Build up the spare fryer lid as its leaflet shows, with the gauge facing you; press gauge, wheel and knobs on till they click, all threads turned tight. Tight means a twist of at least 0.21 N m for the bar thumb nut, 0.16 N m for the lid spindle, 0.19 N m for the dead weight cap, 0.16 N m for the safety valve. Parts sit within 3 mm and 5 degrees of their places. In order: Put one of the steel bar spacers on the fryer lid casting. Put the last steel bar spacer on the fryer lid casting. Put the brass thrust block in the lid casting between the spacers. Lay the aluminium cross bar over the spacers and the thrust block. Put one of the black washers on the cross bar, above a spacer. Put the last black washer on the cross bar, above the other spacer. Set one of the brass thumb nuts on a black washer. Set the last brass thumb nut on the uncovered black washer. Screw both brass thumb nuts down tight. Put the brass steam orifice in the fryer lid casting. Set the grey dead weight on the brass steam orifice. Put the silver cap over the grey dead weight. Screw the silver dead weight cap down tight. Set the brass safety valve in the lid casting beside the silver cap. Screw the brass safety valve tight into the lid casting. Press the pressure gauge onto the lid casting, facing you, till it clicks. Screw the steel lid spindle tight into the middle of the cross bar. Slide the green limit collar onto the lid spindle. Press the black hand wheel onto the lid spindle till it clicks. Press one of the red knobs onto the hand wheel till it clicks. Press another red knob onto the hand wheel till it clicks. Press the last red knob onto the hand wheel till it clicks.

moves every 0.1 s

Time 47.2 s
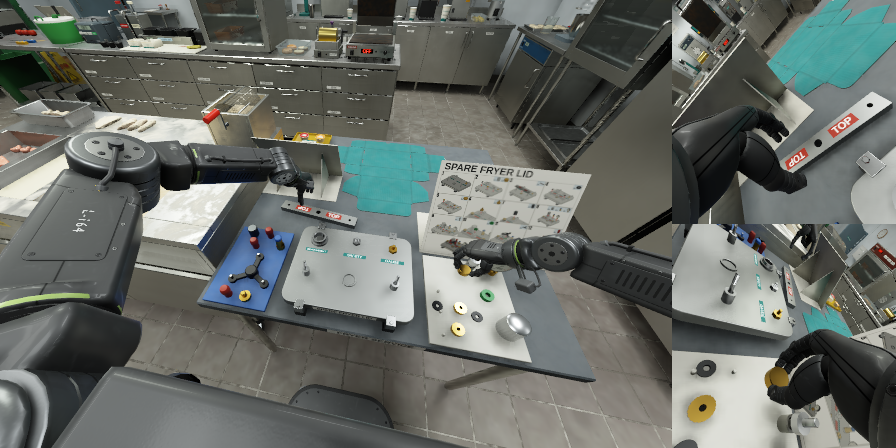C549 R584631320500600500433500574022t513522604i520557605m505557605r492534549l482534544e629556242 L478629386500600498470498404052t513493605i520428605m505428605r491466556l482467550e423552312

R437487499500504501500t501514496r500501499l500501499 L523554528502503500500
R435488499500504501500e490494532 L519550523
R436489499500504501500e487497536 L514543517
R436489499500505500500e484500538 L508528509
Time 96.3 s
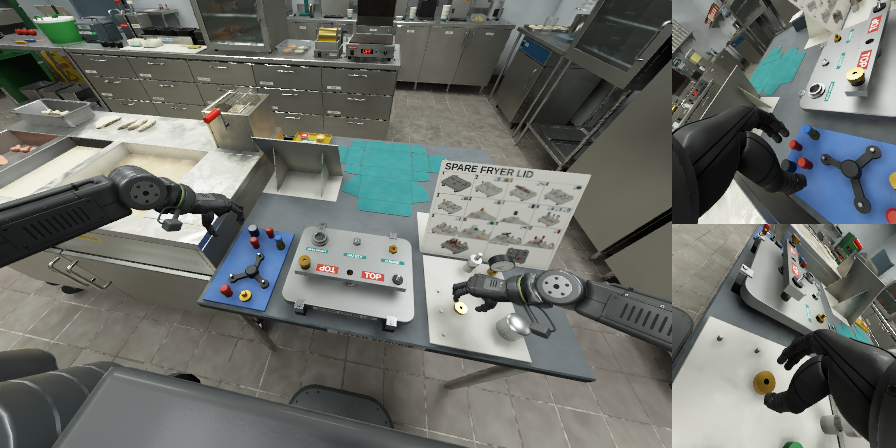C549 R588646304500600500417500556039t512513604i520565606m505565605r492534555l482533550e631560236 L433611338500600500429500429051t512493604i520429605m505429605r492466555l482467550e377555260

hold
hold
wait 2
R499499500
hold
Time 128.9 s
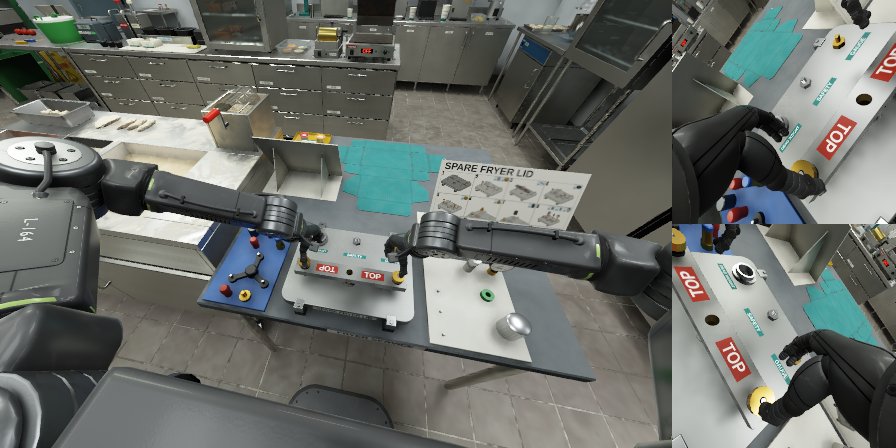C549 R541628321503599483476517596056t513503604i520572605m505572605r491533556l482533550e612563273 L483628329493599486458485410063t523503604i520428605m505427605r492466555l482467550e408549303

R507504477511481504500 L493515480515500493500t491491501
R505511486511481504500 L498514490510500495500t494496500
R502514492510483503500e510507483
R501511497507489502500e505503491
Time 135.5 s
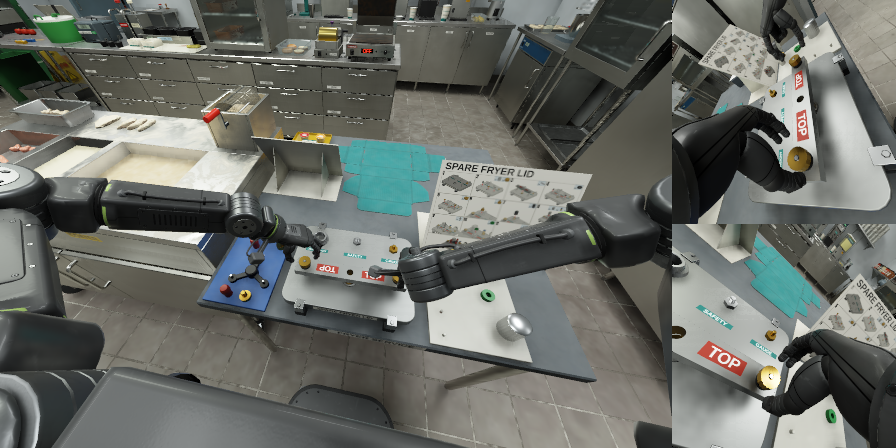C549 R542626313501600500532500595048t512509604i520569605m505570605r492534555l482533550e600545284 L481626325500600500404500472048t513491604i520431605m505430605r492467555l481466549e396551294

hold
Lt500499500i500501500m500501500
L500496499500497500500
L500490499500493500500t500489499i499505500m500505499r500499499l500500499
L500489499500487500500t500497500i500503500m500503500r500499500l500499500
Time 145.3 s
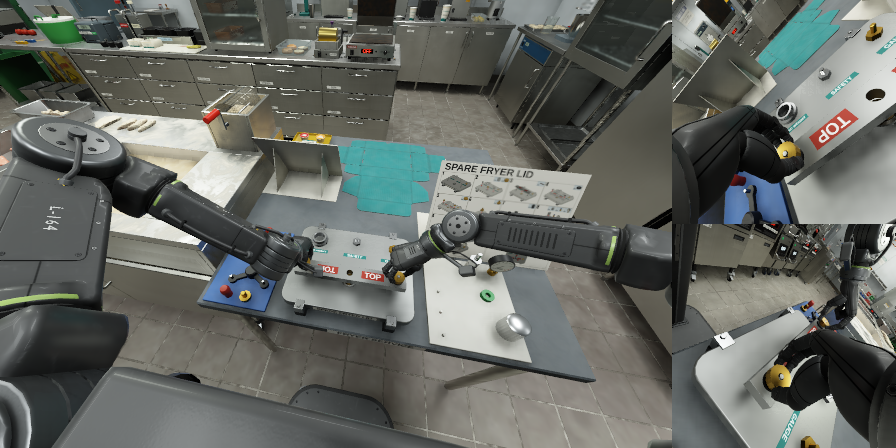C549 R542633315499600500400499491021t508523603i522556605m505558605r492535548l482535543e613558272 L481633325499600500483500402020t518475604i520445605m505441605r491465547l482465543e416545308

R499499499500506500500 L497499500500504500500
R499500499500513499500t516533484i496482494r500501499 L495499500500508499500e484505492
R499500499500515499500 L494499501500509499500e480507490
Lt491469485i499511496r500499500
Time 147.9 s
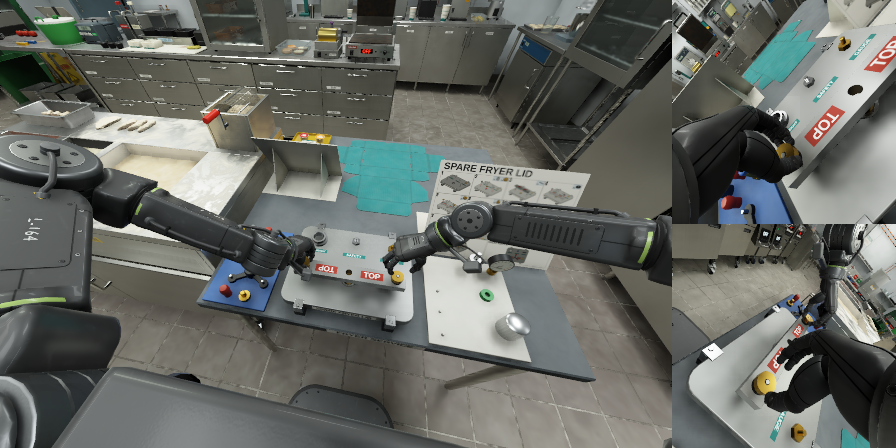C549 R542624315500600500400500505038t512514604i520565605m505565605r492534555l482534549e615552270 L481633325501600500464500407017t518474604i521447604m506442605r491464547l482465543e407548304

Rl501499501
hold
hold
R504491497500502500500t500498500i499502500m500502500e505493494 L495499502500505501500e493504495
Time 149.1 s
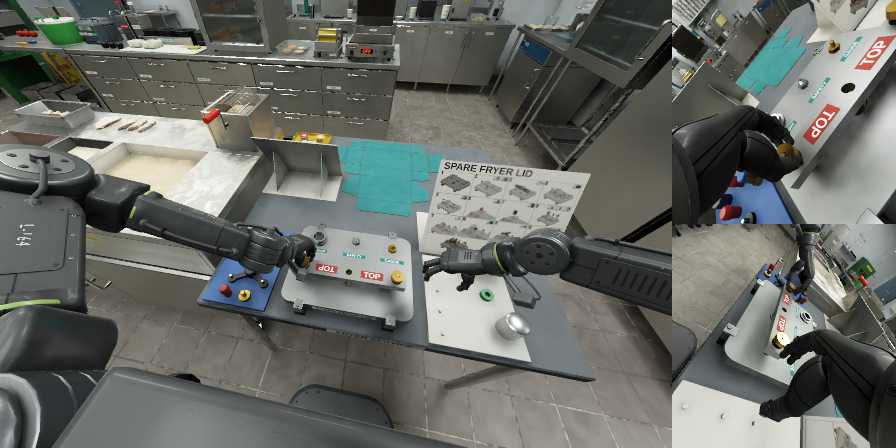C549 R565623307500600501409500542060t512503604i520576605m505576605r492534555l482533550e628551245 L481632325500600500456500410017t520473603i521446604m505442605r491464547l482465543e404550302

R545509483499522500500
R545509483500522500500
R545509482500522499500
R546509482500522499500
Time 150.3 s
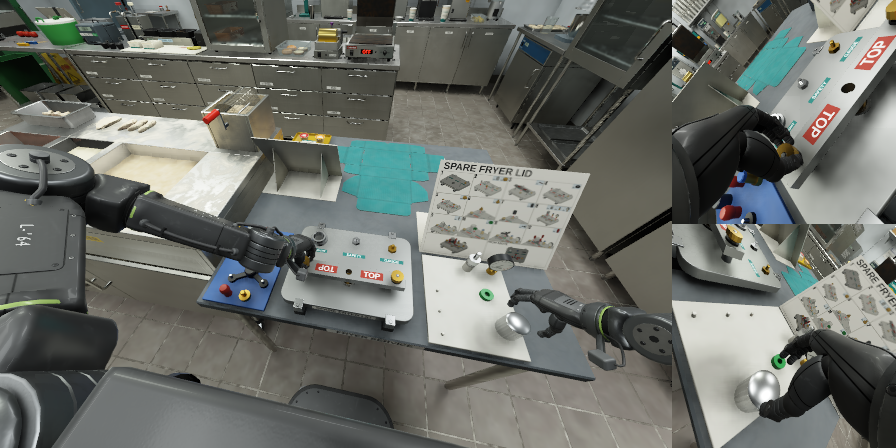C549 R613635291500600501465499594061t512503604i520576605m505576605r492534555l482533550e628558204 L481632326500600500456500410017t520473603i521446604m505442605r491464547l482465543e404550302

hold
R500501499
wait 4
R497498500
hold
hold
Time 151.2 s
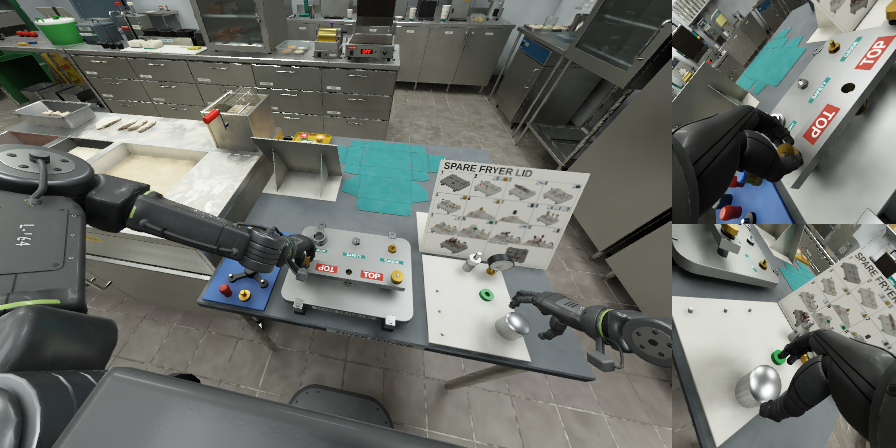C549 R613636291500600500467499594061t512503604i520576605m505576605r492534555l482533550e628558203 L481632326500600500456500410017t520473603i521446604m505442605r491464547l482465543e404550302

R498498500
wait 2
L495499502500505500500e493503495
L495499502500509500500e491504493
Lt498471485i497513495m499517493e491505493
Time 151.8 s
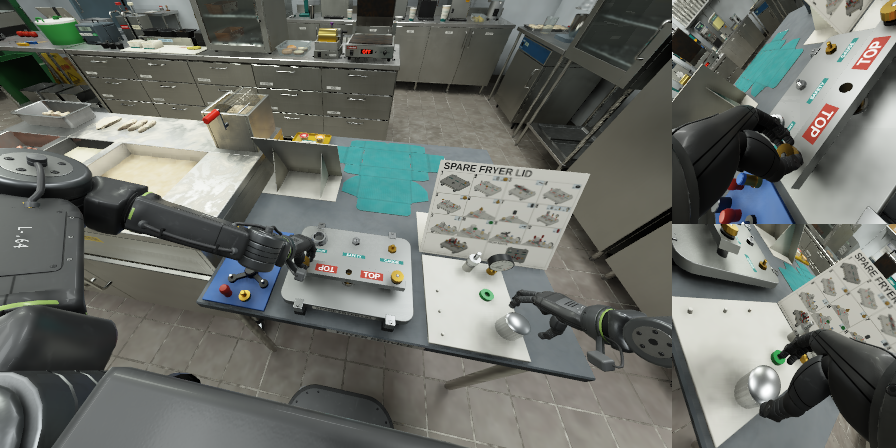C549 R613636291500600500466499594061t512503604i520576605m505576605r492534555l482533550e628558204 L481633326500600499453500412017t520473603i521447604m505442605r491464547l482465543e403552301

L495499502501505500500
hold
Lt494479489
hold
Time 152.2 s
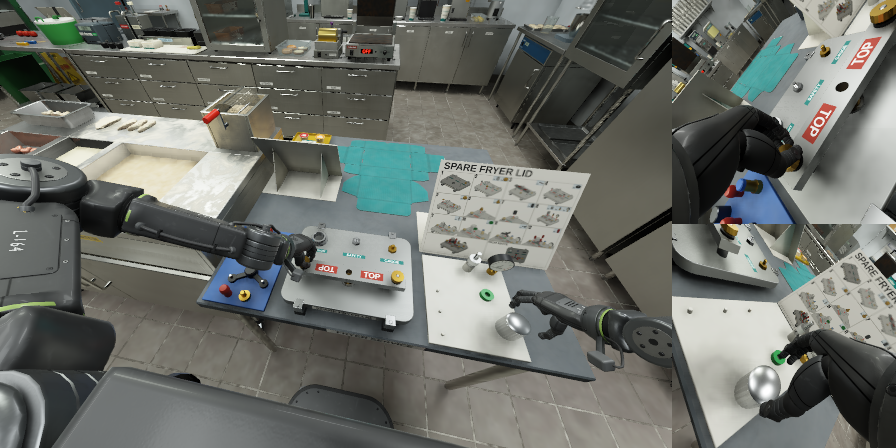C549 R613636291500600500466499594061t512503604i520576605m505576605r492534555l482533550e629558203 L481632326500600500448500414007t526465600i520447604m504443605r491464547l482465543e402552300

L494499501500501500500
L494499501500506500500
L495499501500512500500e491501493
L495499500500517500500t491482490m500514493e489501491
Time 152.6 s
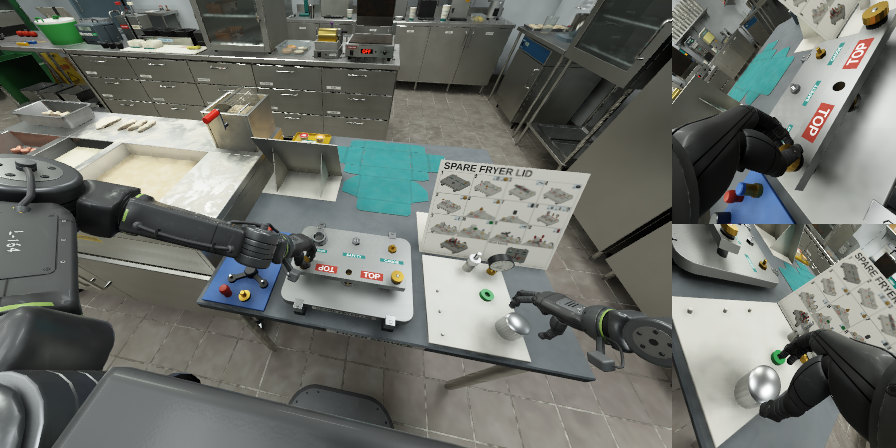C549 R613636291500600500466499594061t512503604i520576605m505576605r492534555l482533550e628558203 L481632326500600500443500418006t527464600i520447604m504444605r491464547l482465543e400552299

L495499500500519500500t491483491i498512496e490503491
L495499500500520500500t491485492i498512496m501513494e491500492
L495499500500520500500e492499493
L495499500500520500500e496496496
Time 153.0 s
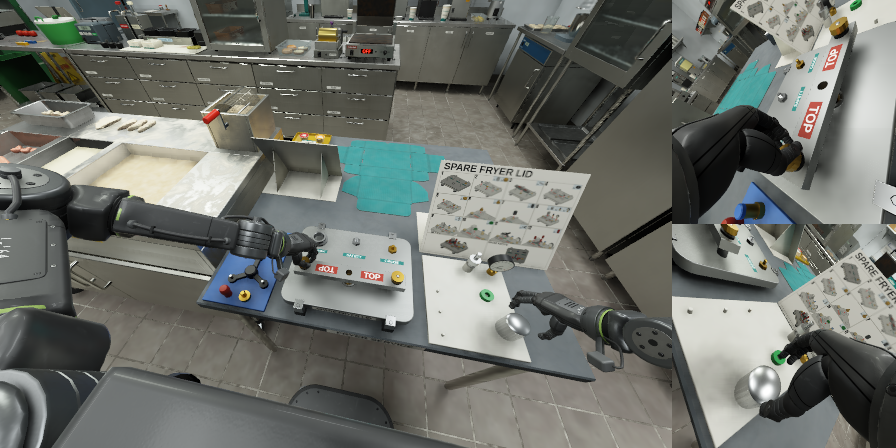C549 R614637290500600500466500594061t512503604i520576605m505576605r492534555l482533550e629558203 L481633326500600500425500434003t528461599i519447604m504444604r491464547l482465543e398553296

L495499499500520500500e498493498
L494500501500520500500t491491496i498514495m499516494e502492501
L494499501500520500500t491493498i499513496m499515495e503491502
L494499501500520500500t491495499i499512496e506490504
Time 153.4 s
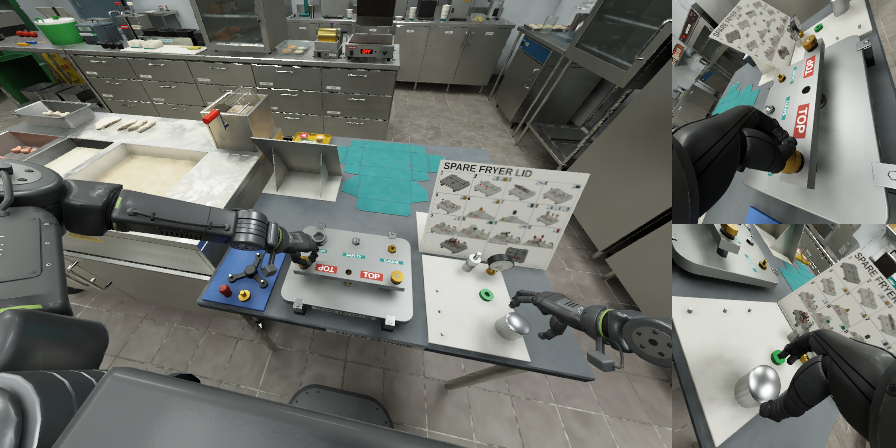C549 R613636291500600500466499594061t512503604i520576605m505576605r492534555l482533550e628558203 L481633326500600500412500452000t526454596i519450604m505446604r491464547l482465543e397551297

L494500501500520500500t490499501i499509497m500511496e507491505
L494500501500519500500t489505503i499506498m501507497e505493504
L494500501500519500500t488510505i499504499m501505498r500500499e502502502
L494500500500519501500t488513506i500502499m501503499e499510500
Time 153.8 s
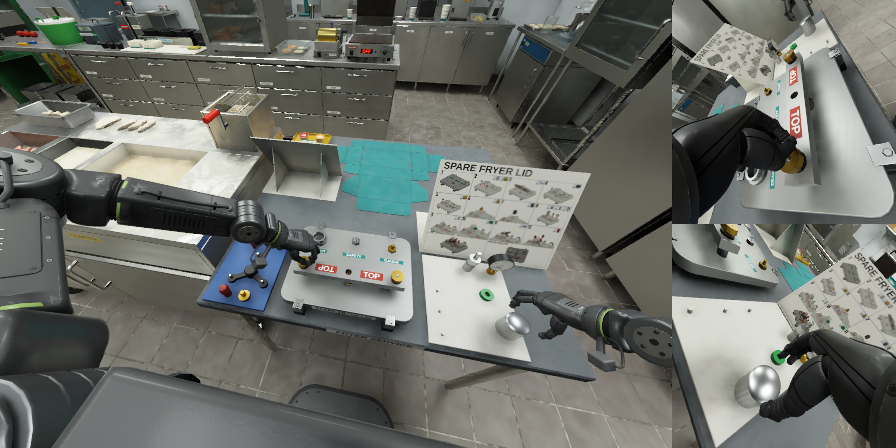C549 R613636291500600501466499594061t512503604i520576605m505576605r492534555l482533550e628558203 L481632326500600500403500474000t526453596i520449605m505448604r491464547l482465543e399548298

L494501500500520500500t488515507i500502499m500502499e498516499
L494501500500521500500t488517508i500501500m500501500r500500501l500500501e499516501
L494502500500521500500t489519508r500501502l500500502
L495502501500520500500t490517507
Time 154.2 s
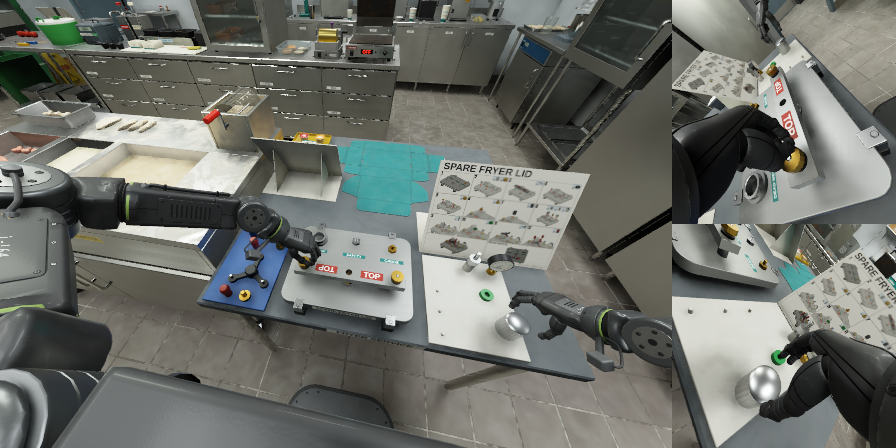C549 R613637291500600500466499594061t512503604i520576605m505576605r492534555l482533550e629558204 L481632326500600500400500501000t523452596i520446606m505446605r492464548l482465543e399554298

L495502501499519500500t491518508
L495502501499513500500r500500501
Lt494514506i499505498m500504498
Lt495511505i499506498m500506497
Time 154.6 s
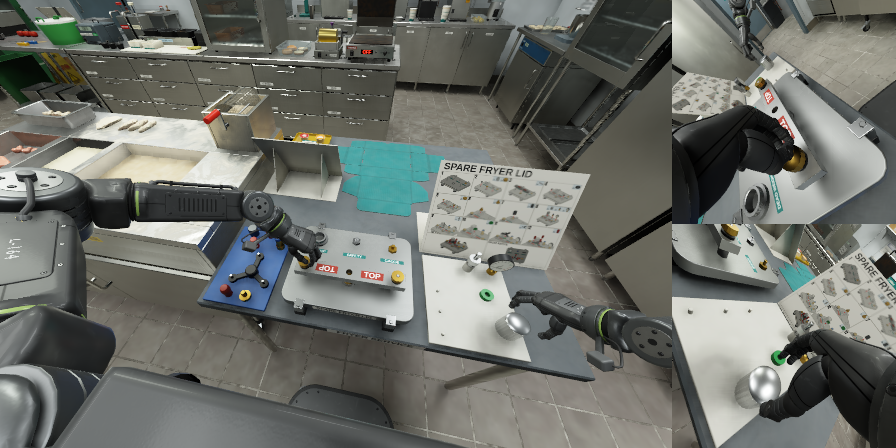C549 R614636291500600501466499594061t512503604i520576605m505576605r492534555l482533550e629558204 L481631326501600499402501518000t519456597i520445606m505445606r492465549l482465544e401556299

Lr500499499l500500499
Lt495506504i499508498m500508497r500499498
L498500500500500500500t496501502i498510497m500510496
hold
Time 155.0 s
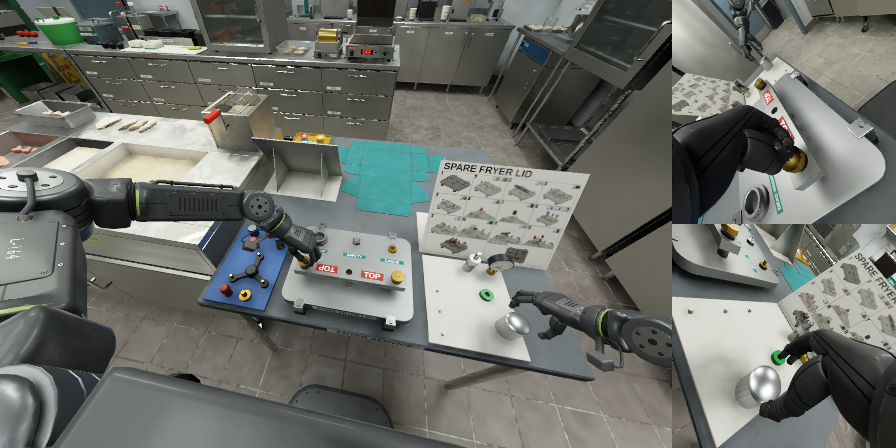C549 R614636291500600501466499594061t512503604i520576605m505576605r492534555l482533550e629558204 L481631326500600499402501519000t518456598i520447605m505446605r492464548l482465544e401556299

Lt497500501i498511497m500511496l500500499
Lr500500499
Lt497499500m499510496
L497502501500499500500t497500501
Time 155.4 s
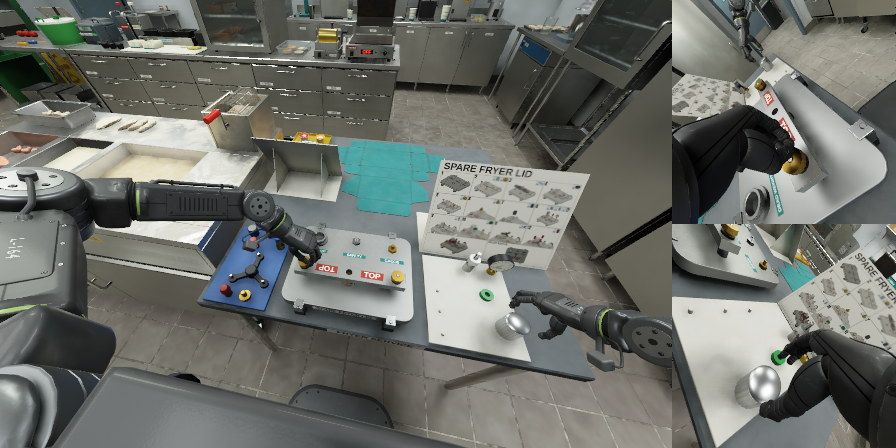C549 R614636291500600501466499594061t512503604i520576605m505576605r492534555l482533550e629558204 L481631326501600499402501519000t517456598i520449605m505448605r492464547l481465543e401556299

L495504501501497500500t497508503i500503498m499503498r500500501l501500501
L494505502501495500500t496521506i500493500m500494500r500501503l501501504
L494505502501493501500t496528506i500488500m500490500r500502507l501502506
L495504502500489501500t495532507i500488500m500490500r500502507
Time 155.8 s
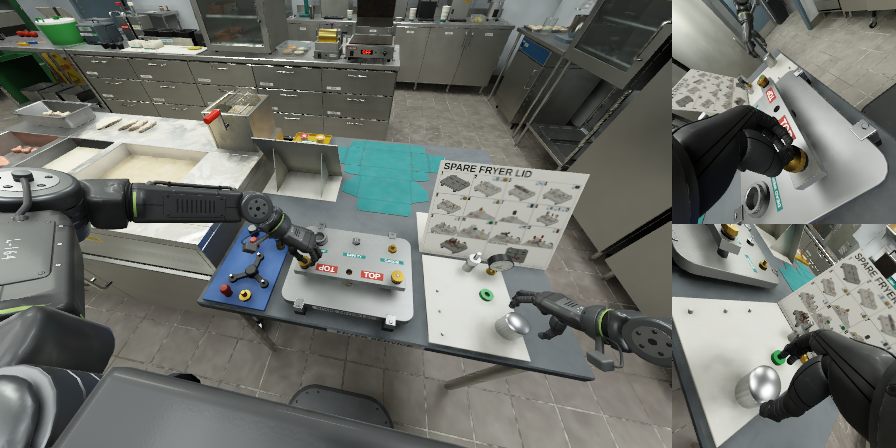C549 R614636291500600501466499594061t512503604i520576605m505576605r492534555l482533550e629558204 L481631326500600500401500513007t517460598i520441605m505441605r492466552l482467547e400556299

L496505501500477501500t494536506i500493500l500501503
L496506500500466501500t494538505i500498500m500498500
L495506499500458500500t493542505r500500501l500500501e489497491
Re499502499 L494506499499455499500t492545504e487513487
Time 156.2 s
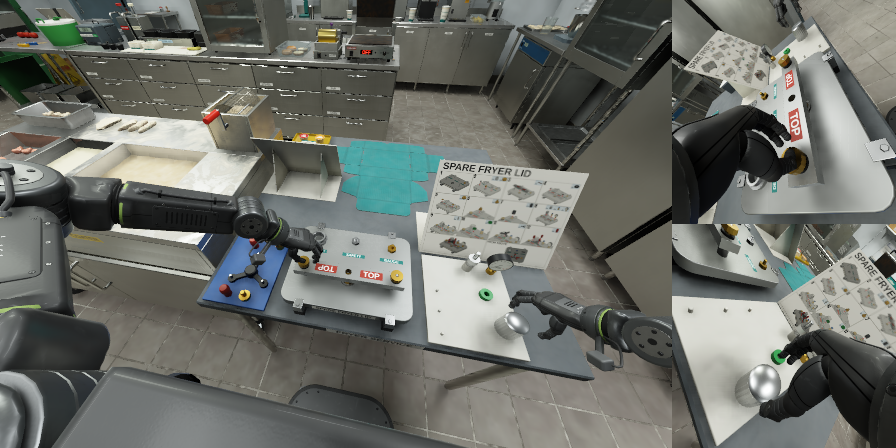C549 R613636291500600501466499594061t512503604i520576605m505576605r492534555l482533550e628558204 L481631326499600500403499474017t516466598i520436605m505437605r492466555l482467549e398552298

L494506499500452499500t492545503e485527485
L493507500500447500500t493542500e493532491
L497504502502441499500t499509500e504532500
L501498501502435499500t503483502
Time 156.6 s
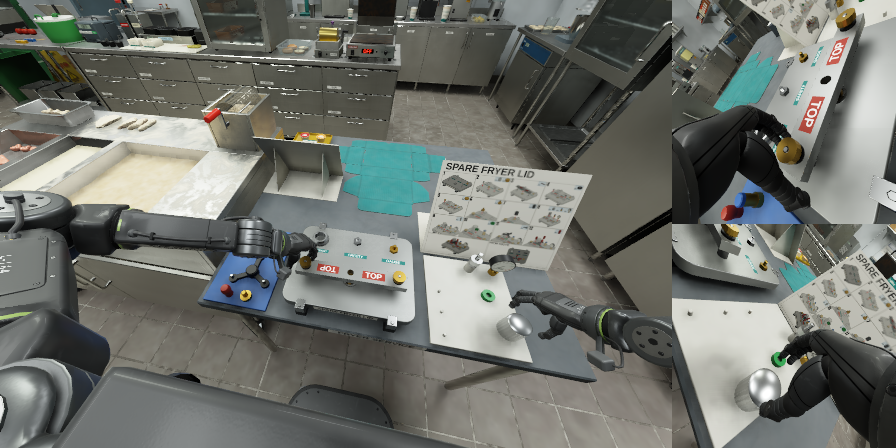C549 R614636291500600500466500594061t512503604i520576605m505576605r492534555l482533550e630559203 L481633325499600498431497428060t509509602i520437605m505437605r492466555l482467550e397561293

R501500498500500500500 L502497500503433499500t503477502
L504498498501437499500t503483501e544501536
L503499498501446499500e563458549
Re501498502 L500499500501454501500e578427550
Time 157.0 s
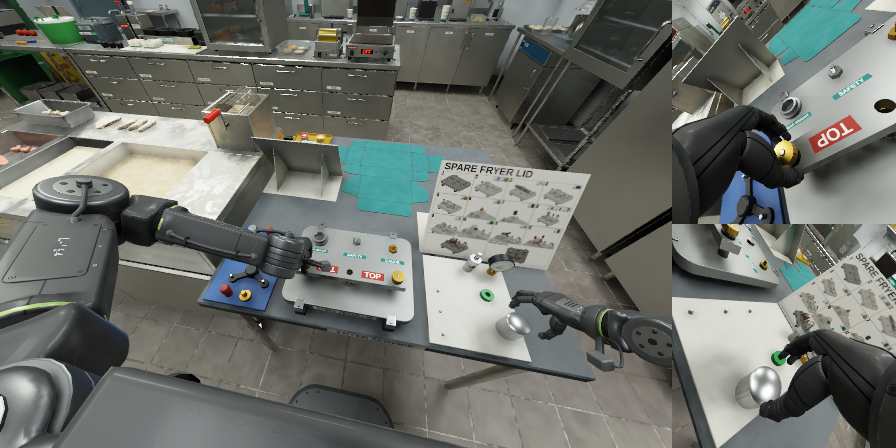C549 R614636291500600500466500594061t512503604i520576605m505576605r492534555l482533550e629559203 L482633325502600498505498400037t513486605i520437605m505435605r492466555l482467550e409563304

L496498502502461502500m500501500e574428537
L494497502501474503500t500499500e551454519
L496497501501487502500
hold
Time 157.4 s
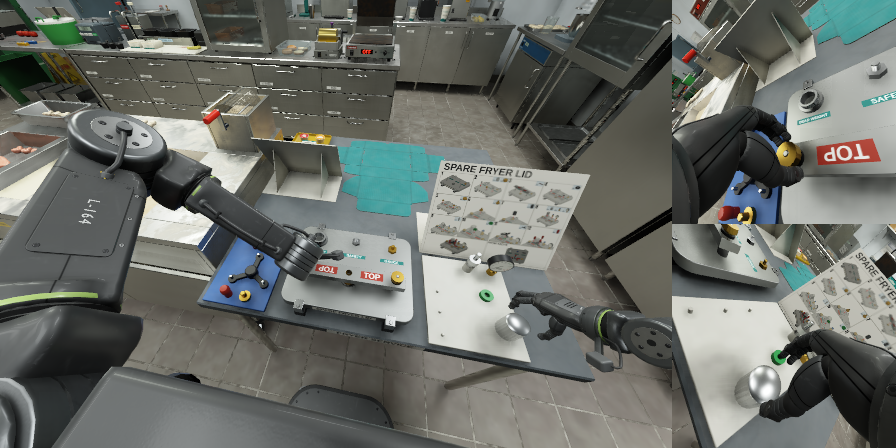C549 R614637290500600500466500594061t512503604i520576605m505576605r492534555l482533550e629558204 L480633326500600500533500406036t513485605i520437605m505437605r492466555l482467550e427545313

hold
R499499500
hold
hold
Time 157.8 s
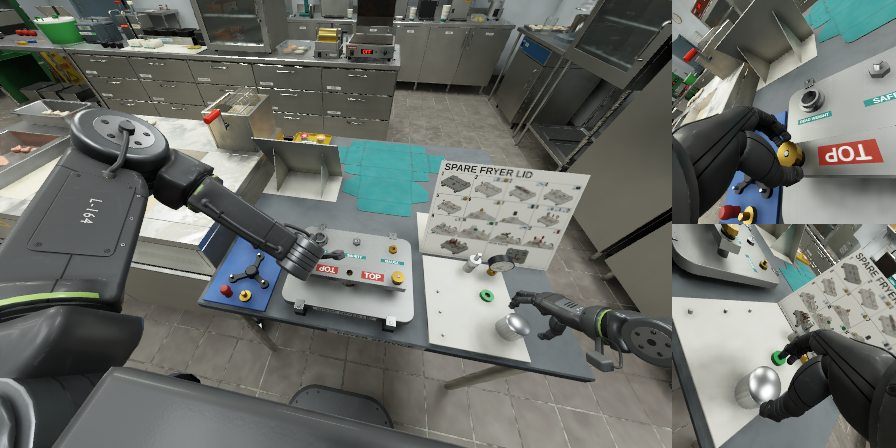C549 R614637290500600500466500594061t512503604i520576605m505576605r492534555l482533550e629558203 L481633326500600500533500406035t513485605i520437605m505437605r492466555l482467550e428545313

hold
L498500499
hold
hold
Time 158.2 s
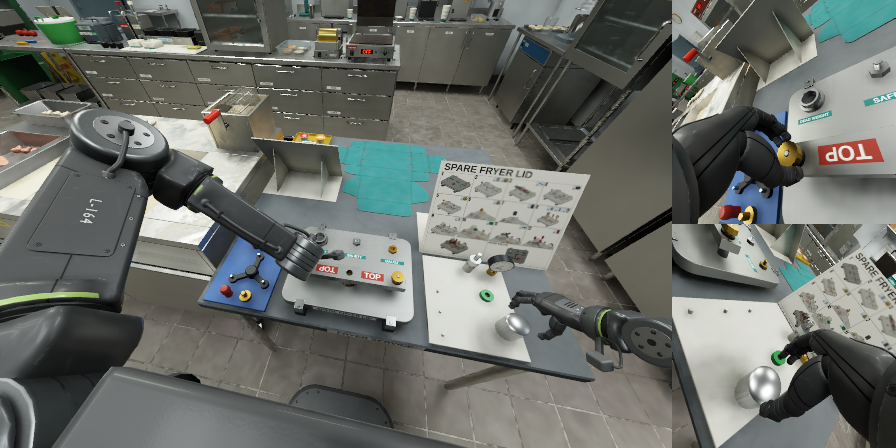C549 R614637290500600500466500594061t512503604i520576605m505576605r492534555l482533550e629558203 L480633326500600500533500406035t513484605i520437605m505437605r492466555l482467550e428545313

R499499499
hold
Lt500499500i500501500
L498499499500501500500t500493500i500506500m500506500
L498499499500504500500t500489500i500511500m500511500
L499499499500506500500t500493499i500503500m500503500
L499500499500507500500t501482494i499506498m500506497r500500498l500499498
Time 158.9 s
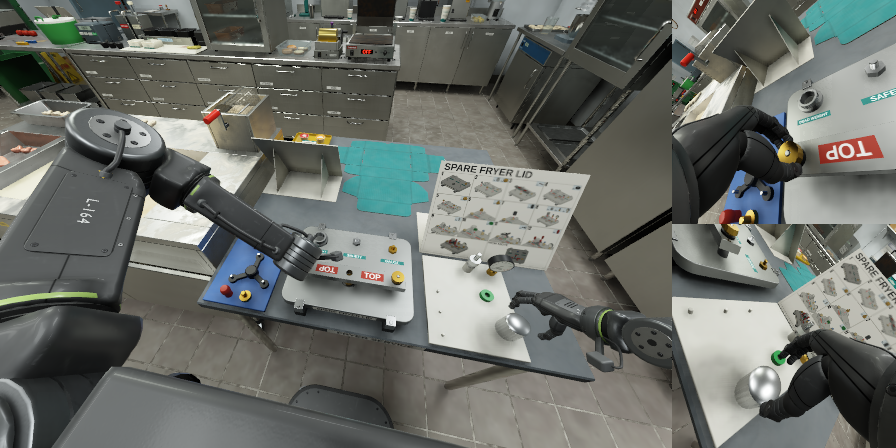C549 R614637290500600500466500594061t512503604i520576605m505576605r492534555l482533550e629558203 L480633326500600500529500404026t513480605i520442606m505442606r492466555l482467550e427545313

L499500499500507500500t503470487i498512495m500512494l501500498
L499499500500508499500t503467484i498516494m499515493r500500497l501500498
L499499501500521499500t502467485i498518494m499517493l501500498
L499499500500539499500r500500498e466498485
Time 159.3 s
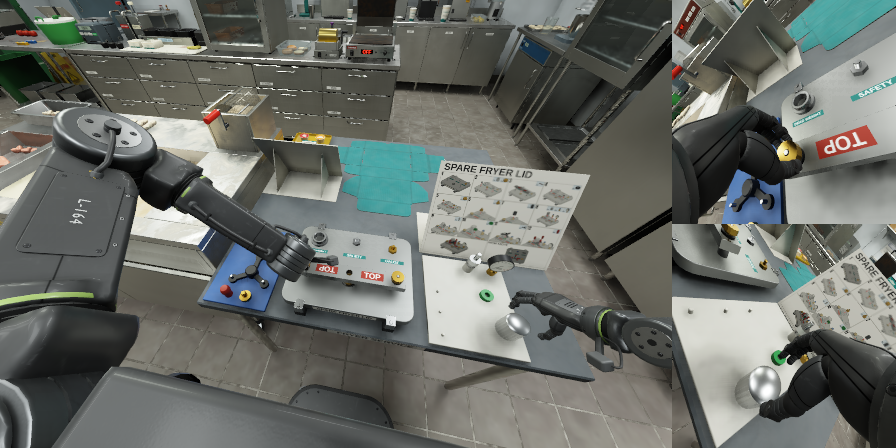C549 R614637290500600500466500594061t512503604i520576605m505576605r492534555l482533550e629558204 L480633326500600499512499401022t516478604i520443605m503443604r492466552l483467547e424544312

L499499500500554500500t500467485r500500498l500500498e443509474
L499499499500561500500m501514494r500500498l500500498e436519466
L499499499501553499500t493467484r500500498e447519468
L500499499500487500500e515494508
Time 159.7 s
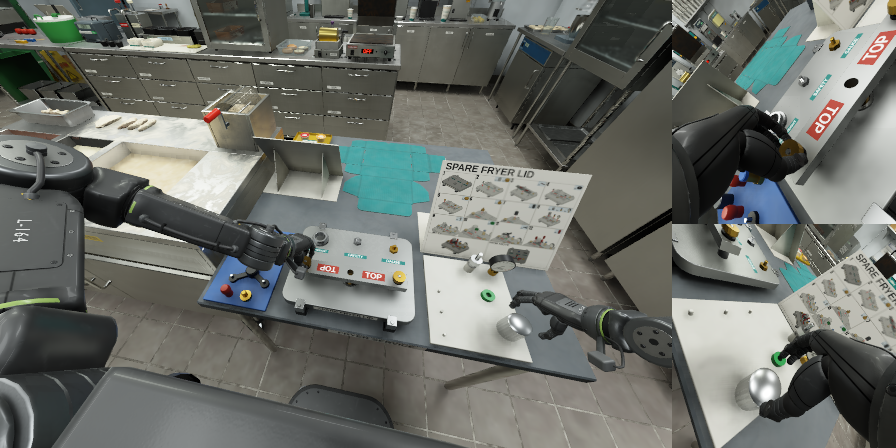C549 R614636290500600500466500594061t512503604i520576605m505576605r492534555l482533550e630558203 L481633326500600499452499413019t526475603i519441605m502446604r492466550l482467545e407548302

Lt487469485i499520493r500500498l500499499
Lt485469485m502513494r500499498
hold
Li498517494l500499499
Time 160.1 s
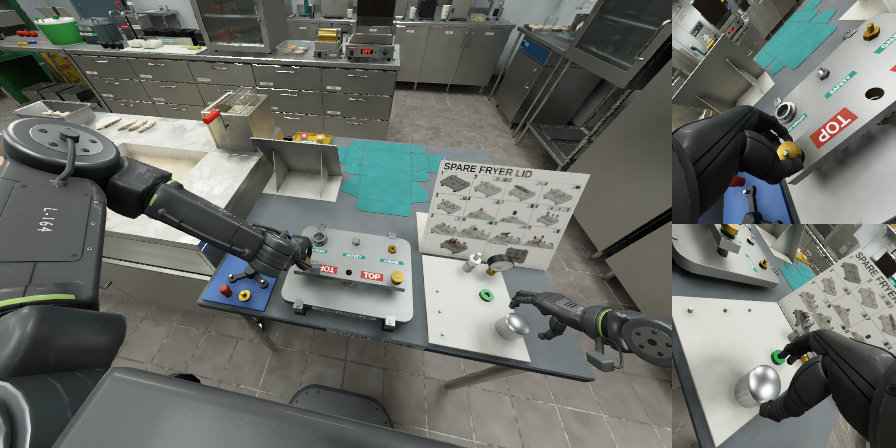C549 R614637290500600500466500594061t512503604i520576605m505576605r492534555l482533550e629558204 L480633326499600498481498402021t517477604i520443605m503444604r492466548l482466544e413545307

L498500500501502500500
L498499500502505500500t491467484i498517495m502515493r499499499e494503497
L498499500502506499500
L498499500502505499500
